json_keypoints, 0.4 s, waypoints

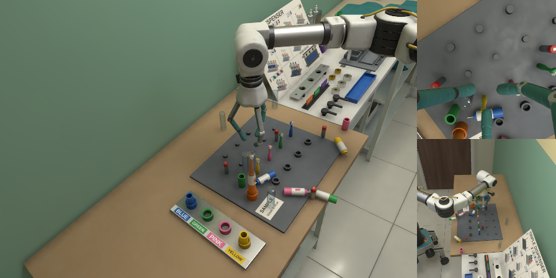R 558 -413 971, 0 -1 -100, -100 -5 0, 33, tips 0 -23 199, 20 11 199, -20 12 200. Base. Camera 452 269 1610, 25 -70 -67, -96 -24 -11
{"arm": {"points": [557.4, -411.6, 1090.9, 584.3, -411.8, 971.0, 531.3, -414.3, 970.9], "thumb": [0.0, -23.0, 199.0], "index": [19.6, 11.3, 199.2], "middle": [-19.8, 11.8, 199.7]}, "base": [0.0, 0.0, 0.000]}

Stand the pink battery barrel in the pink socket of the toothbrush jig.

{"arm": {"points": [433.3, -519.9, 1087.4, 459.7, -521.0, 967.4, 406.1, -520.7, 967.5], "thumb": [0.0, -22.6, 199.2], "index": [19.5, 11.2, 199.9], "middle": [-20.8, 11.8, 199.7]}}
